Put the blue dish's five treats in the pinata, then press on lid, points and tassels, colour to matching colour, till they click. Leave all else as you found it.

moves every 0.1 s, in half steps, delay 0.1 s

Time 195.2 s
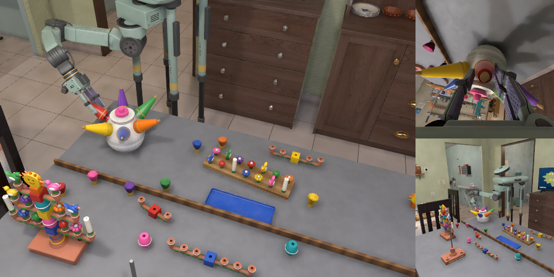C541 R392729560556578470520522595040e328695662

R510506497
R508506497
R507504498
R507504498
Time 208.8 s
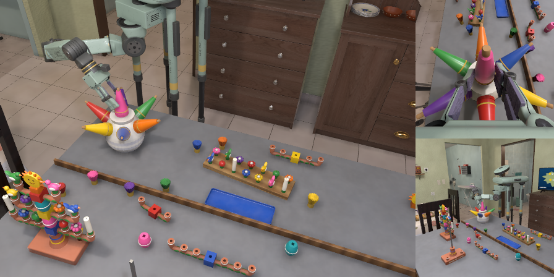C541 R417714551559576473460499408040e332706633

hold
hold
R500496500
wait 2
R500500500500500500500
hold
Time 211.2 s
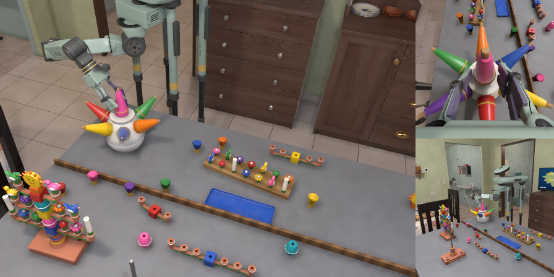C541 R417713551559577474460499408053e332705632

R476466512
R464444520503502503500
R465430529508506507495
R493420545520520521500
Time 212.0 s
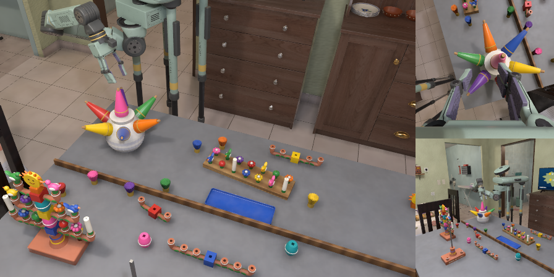C541 R421692565532592479435506424052e338674635

R616536527504546517500e565482390
R619546521498544510500e576500379
R617550518494544509500e592508375
R617554514491542507500e610502384
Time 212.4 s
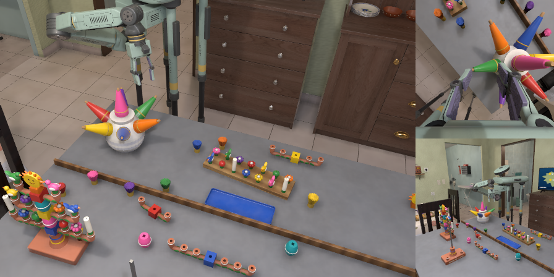C541 R447700571513596474413498450052e353667613

R619556510489540506500e625494397
R616556507486538503500e634496411
R613558504482538502500e645504422
R612560499480538503500e653504438
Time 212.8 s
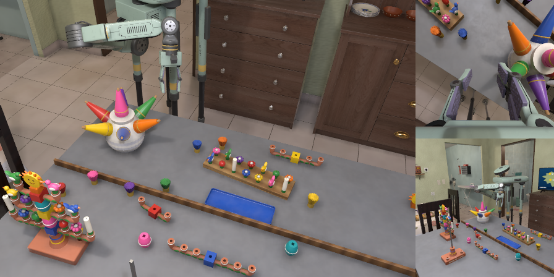C541 R472712573498593463403490479052e379666590

R614560494475536503500e660496460
R615562487471534502500
R611562481470532501500
R608562476466532499500
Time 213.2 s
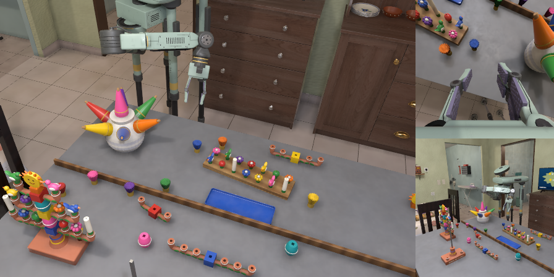C541 R496726571484584448401486508052e414666581

R606562471462530498500
R605564464458526496500
R599566455458524498500e643554535
R579560454462518498500
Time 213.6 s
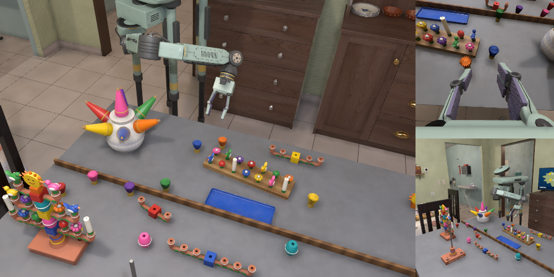C541 R519739565471567431406492532052e449672584

R558552452469512496500
R525538458482506497500
R503528465
R494516478498500499500
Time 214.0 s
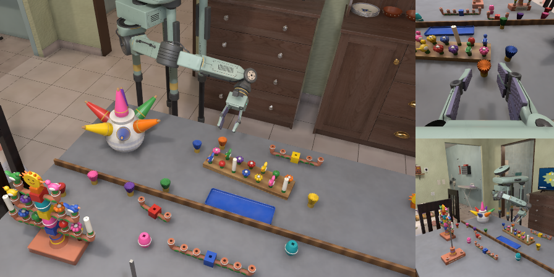C541 R530749556465553423409500541052e468683590

hold
hold
hold
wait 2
R494506487
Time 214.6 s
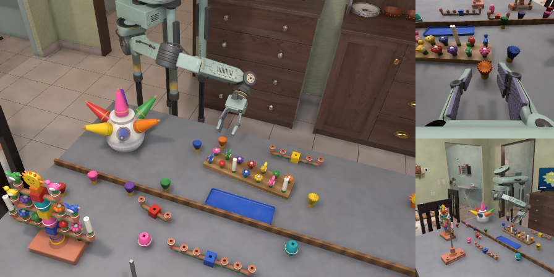C541 R529750554465553422409500541052e467684589

R490514477
R484524466
R482526463
R486522469
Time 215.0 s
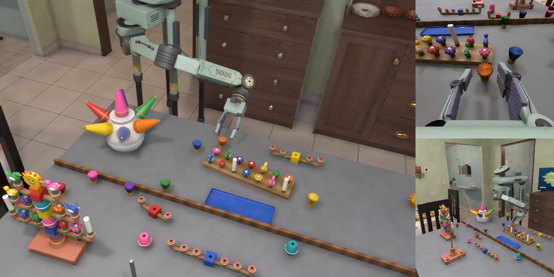C541 R527753550465553422409500541052e465685587

R491514479
R495506490500498500500
hold
hold
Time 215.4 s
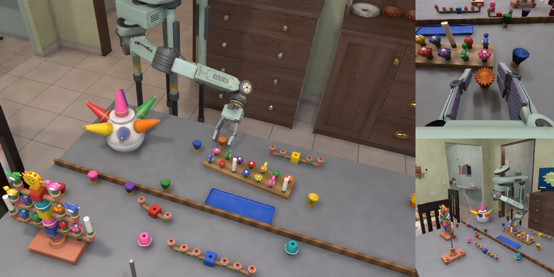C541 R525756545466553422409500541052e463687586

R500500500500500500474
hold
hold
hold
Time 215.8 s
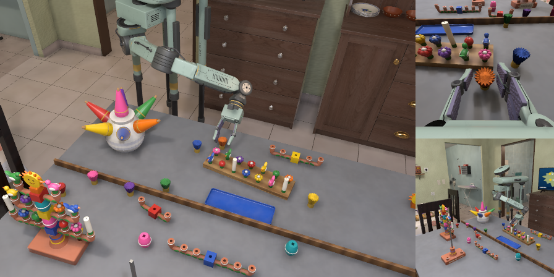C541 R525756545466553422408500540047e463687585

hold
hold
hold
R500500500500500500495
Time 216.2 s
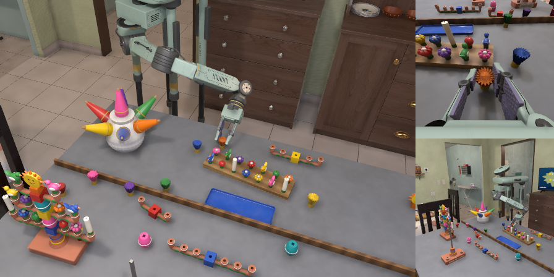C541 R525756545466553422408500540031e463687585

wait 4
R500480500502500501500
R498456499506498502500
R493430497516492508500
R483414493530484516500
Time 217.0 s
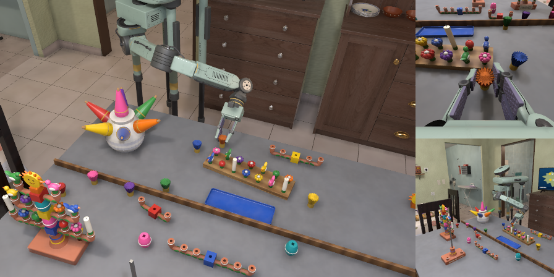C541 R525752545466554423408499540031e462684585

R466400482545470527500
R450398474556458533500
R436404466557450535500e402458483
R428414459551446533500e406476482
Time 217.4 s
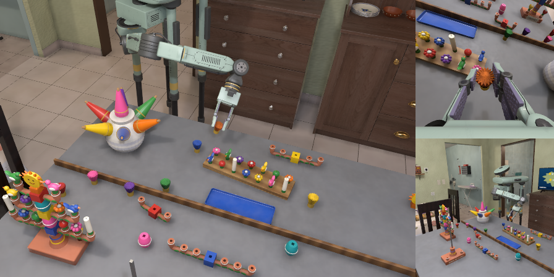C541 R518731541470570435405473515031e448670584

R418424452550442532500e406490482
R413432455549438528500e411498486
R410452462548436521500e409502490
R406468471545434516500
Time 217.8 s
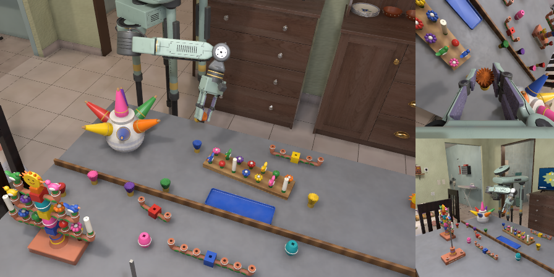C541 R501714532476585454418457462031e428667580

R407490485543440506500
R416510499537450499500
R433522506526466500500
R447524509515480500500
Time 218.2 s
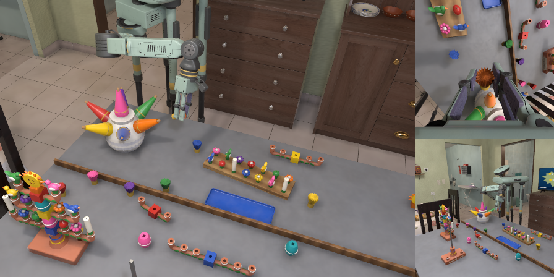C541 R482711529488596474446471421031e407669579

R464522509507492498500
R473518509
R485510505
hold
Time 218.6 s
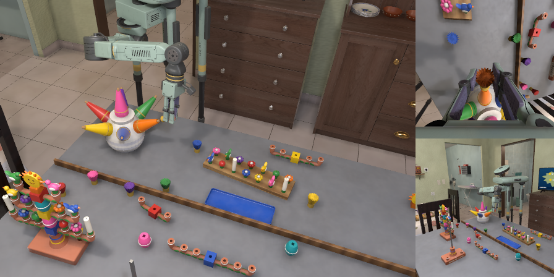C541 R473716531491597479454478414031e397672580

hold
hold
hold
R497502501500498500500
R495506502499498502500
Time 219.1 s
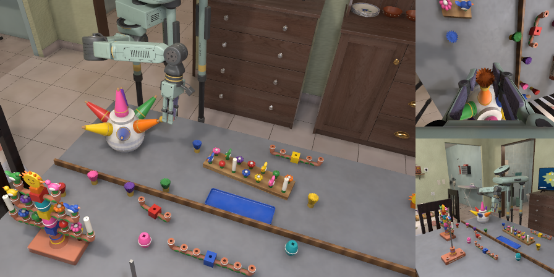C541 R472716531491597480454478414031e397673580

R493508502499498502500
R493508502
R492506503
R492506503
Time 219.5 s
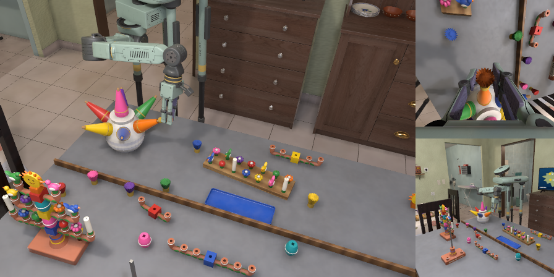C541 R471718531490597479455477414031e395673580

R495504502
R495504502
R493504502
R492504503
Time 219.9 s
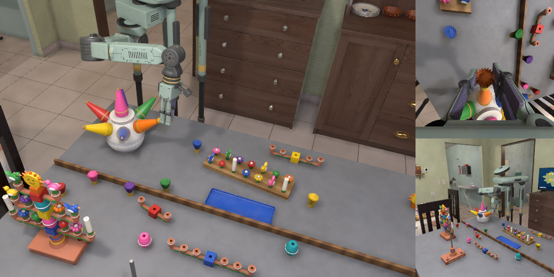C541 R470719532490597479455477414031e394673581

R492504503
R492504503
R493504502500500500500
R490506503
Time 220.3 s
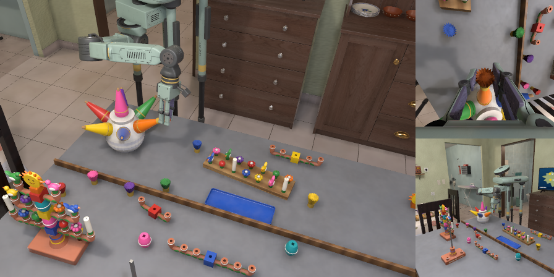C541 R468719532491597479455477413031e392674581

R500500500
hold
hold
hold
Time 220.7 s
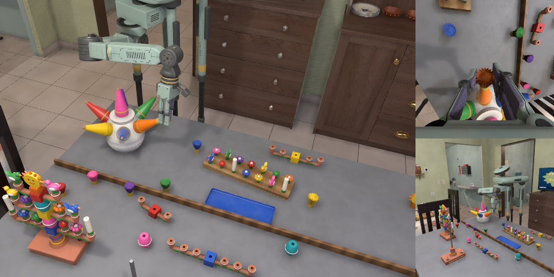C541 R468719532491597479455477413031e392674581

hold
hold
R500500500
R501500498
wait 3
R500500500500500500513
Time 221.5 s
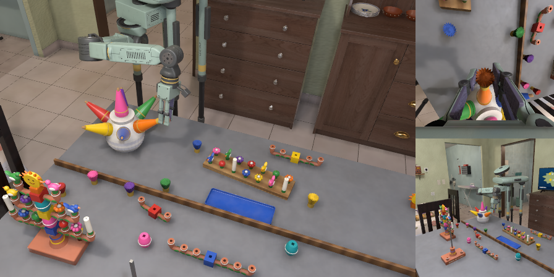C541 R468719532491597479455477413031e392674581

hold
hold
hold
hold
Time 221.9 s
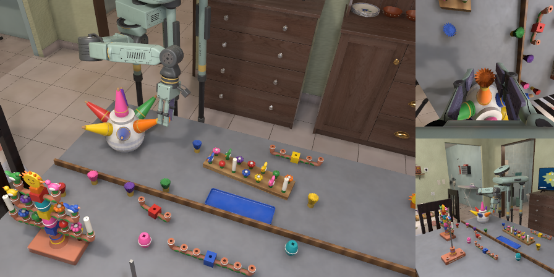C541 R468719532491597479455477413044e392674581

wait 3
R502482505500500500505
R503460508
R500434511499496502500
R490424509503488503504
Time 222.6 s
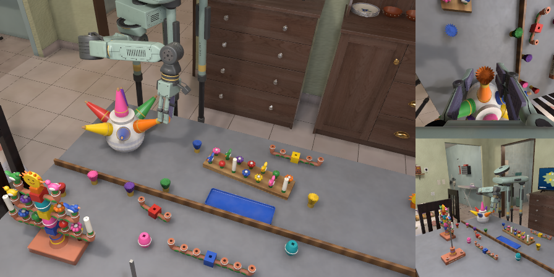C541 R469715533491597479455477413048e393672582

R453452484509470510500
R414488455513452516500
R393512438513444520500
R391520438513446520500
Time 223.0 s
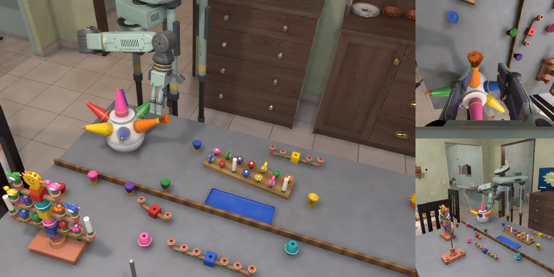C541 R459705530489598482476480405052e390668584

R391526438513448520500
R392532436514450519500
R396540437512450518500
R398546436511448515500
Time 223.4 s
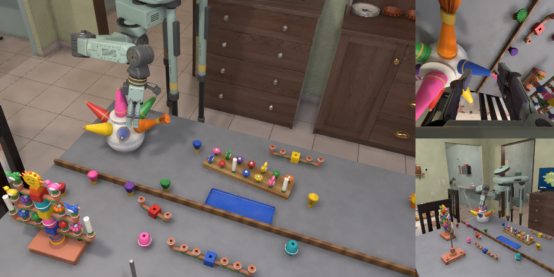C541 R436710516481597486517490402052e384673585

R404552438510448513500
R409564442509446510500
R422578448505446504500
R430590453500448500500
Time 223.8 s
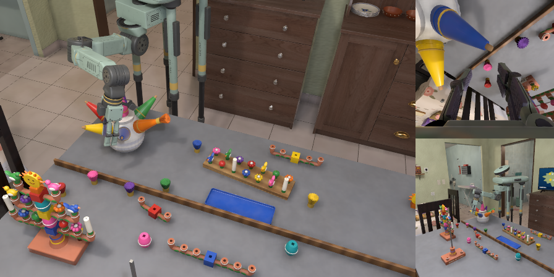C541 R415721503478597487553501415052e379679585

R452584464496460499500
R467574474496472499500
R485554483498486499500
R491540490498494499500
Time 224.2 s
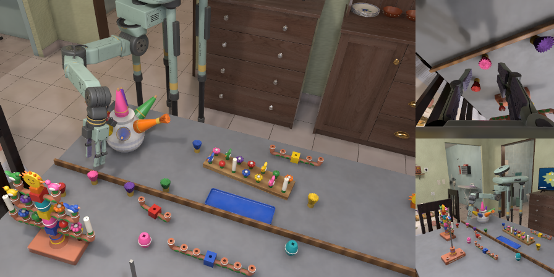C541 R403739495483597481576500435052e371689586

R498520495
hold
hold
hold
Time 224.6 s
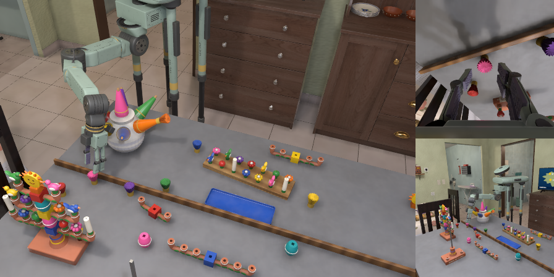C541 R402744493484597479578500437052e370692586

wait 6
R497514497
R494528493
R492542493502500501500
R493546491
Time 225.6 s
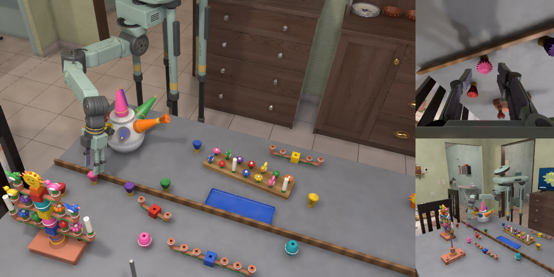C541 R401747493484597479578499437052e370693586

R495540491
R496528494
hold
R500504500
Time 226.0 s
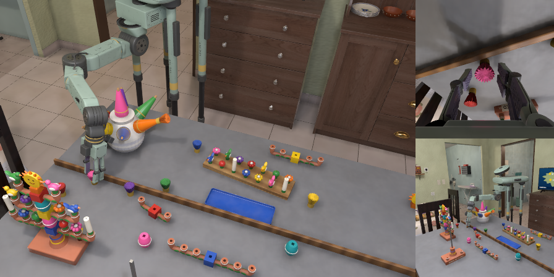C541 R400755491484597480578500437052e371697585

R500500500500498500474
hold
R500500500500500500500
hold
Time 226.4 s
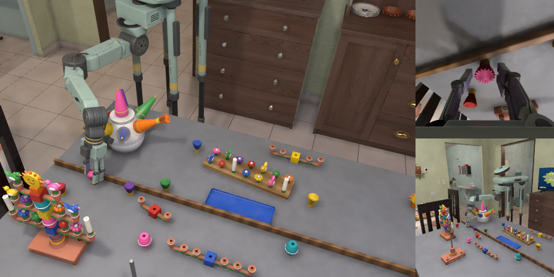C541 R400756491484597480578500438047e371698585

hold
hold
hold
R500500500500500500495
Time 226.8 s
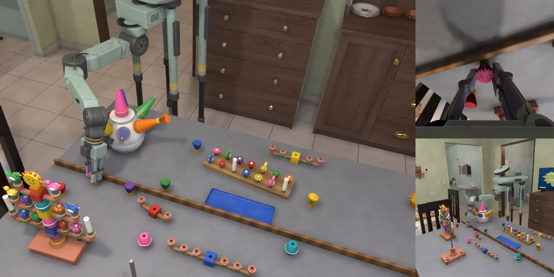C541 R400756491484597480578500437031e371698585

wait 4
R500478500e499498502
R501454503500496500500
R503426510501482496500
R506404517501468492500
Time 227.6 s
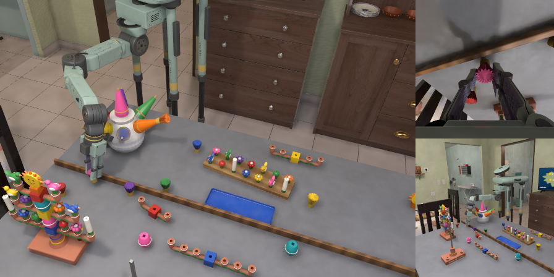C541 R400751491484597480579500438031e370696585

R509390532502456490500
R517382545502446490500
R521386560500448494500
R526390570500456496500
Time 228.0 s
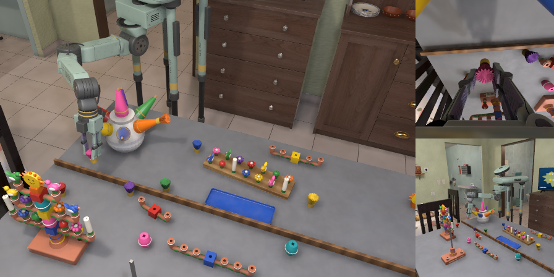C541 R402729498497597477594495465031e365687591

R529398580501462498500
R531400585501466498500
R532406588500472500500
R534410593502474501500
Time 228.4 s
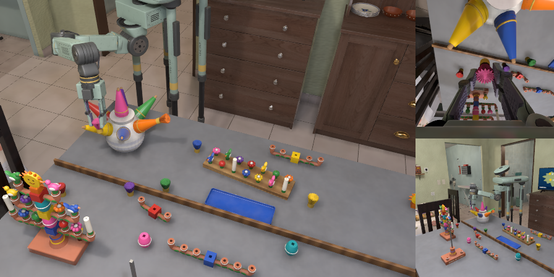C541 R408706514505597476600493495031e358678600

R535410596501474503500
R535412596501474503500e496466526
R534418593500474504500
R533430586499472504500
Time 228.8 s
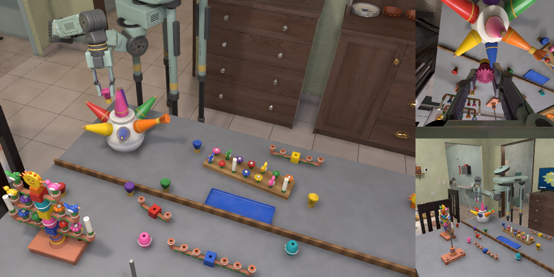C541 R415686534508597477599495514031e356669607

R524468563498472506500
R514504540498476506500
R506526517499484502500
R503532503
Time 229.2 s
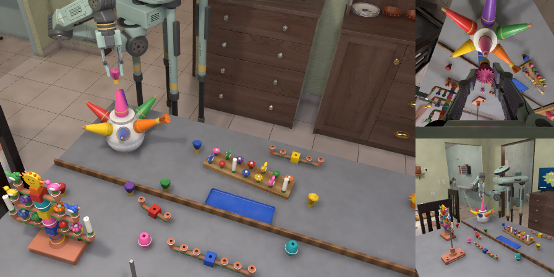C541 R421678549509597476594500533031e355666611

R500520500
R500506500
hold
hold
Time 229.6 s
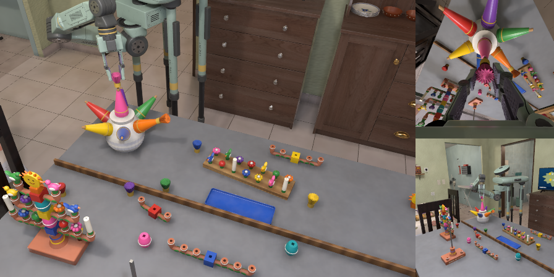C541 R421682549510597476593499536031e353669611

hold
R500504500
R500508500
R500510500498500499500
R500512500
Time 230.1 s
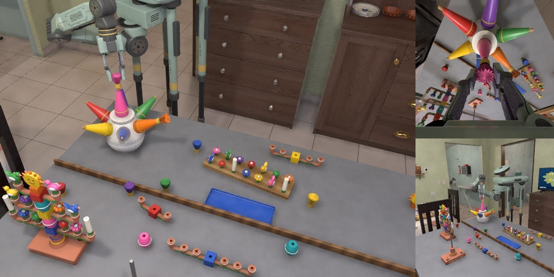C541 R421684549510597476593499536031e353670611

R500510500
R500508500
R500508500
R500508500
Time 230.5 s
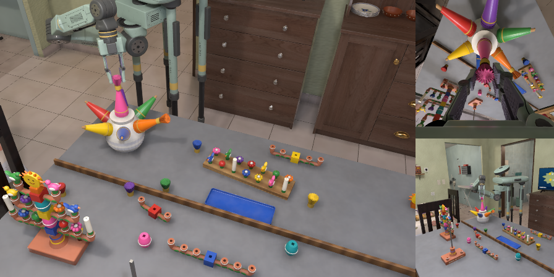C541 R421686549510596476593500536031e352671611

R500508500
R500510500
R500510500
R500510500
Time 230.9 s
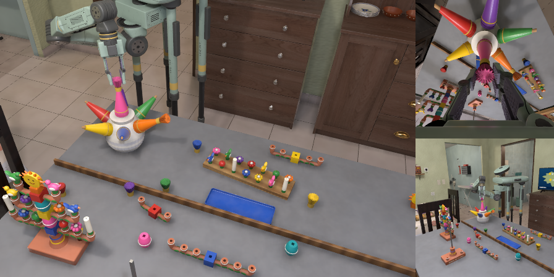C541 R421688549510596476593500536031e351672611

R501512498
R501516498
R500500500
R500500500
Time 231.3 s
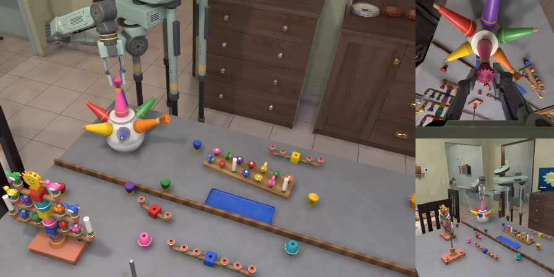C541 R421688549510596475593500536031e351673611

hold
hold
hold
hold
hold
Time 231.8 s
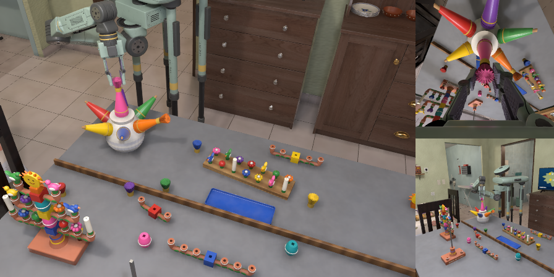C541 R421688549510596476593499536031e351672611

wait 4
R500498500
hold
hold
R502498501500500500513
hold
R500500500
hold
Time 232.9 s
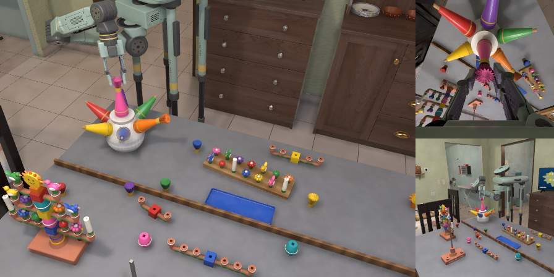C541 R421688549510596476593499536038e351672611

hold
R500500500
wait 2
R499480504500500500505
R496460509500504500508
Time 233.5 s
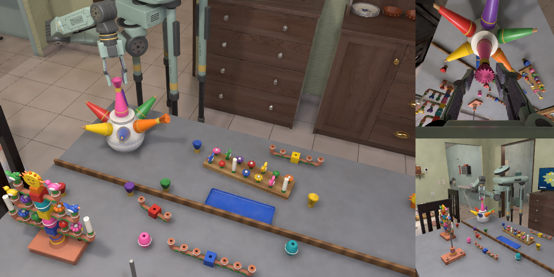C541 R421688549510596476593499536044e351672611

R492446514502522494500
R489446513503542486500
R484462502504560480500
R477482493505574476500
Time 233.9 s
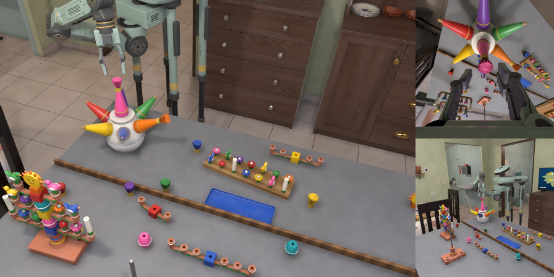C541 R419677552511596475599493515052e352666614

R468502483503578475500
R459514473501578477500
R451526466500578474500
R443536458500578474500
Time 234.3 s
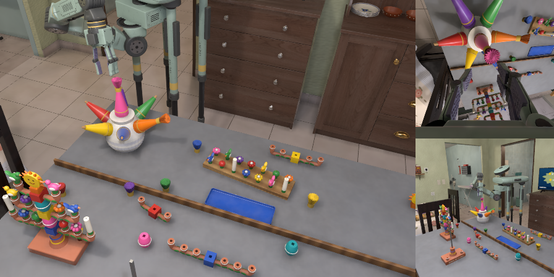C541 R412677547512594470588475459052e349664621

R437546452498576473500e470538516
R433552446494576472500e468552509
R435558442493574469500e471548514
R432562439494576467500e474542518
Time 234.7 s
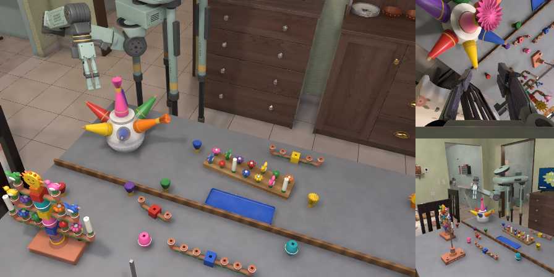C541 R398688536512591460545459420052e343671625

R439566437494572467500
R442572434492572465500
R449572433493570463500
R454574432492570460500
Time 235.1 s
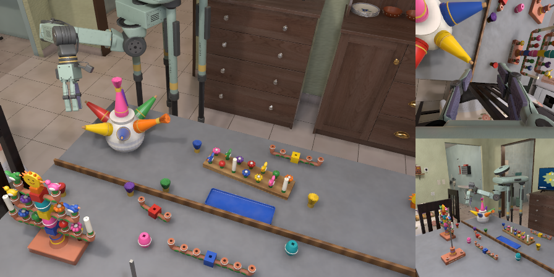C541 R385702522511586450487452413052e339680627

R461578431493570458500
R466582428493570457500
R473582427493566457500
R479584427494566455500
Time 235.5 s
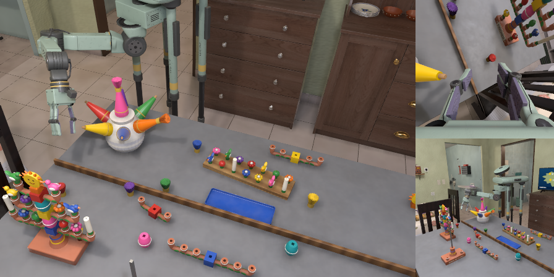C541 R377719507509581442433462437052e337690625

R484586427493564452500e509568465
R489584429493560452500e512576464
R492580434495550459500e517564462
R497566443497536471500e522548466
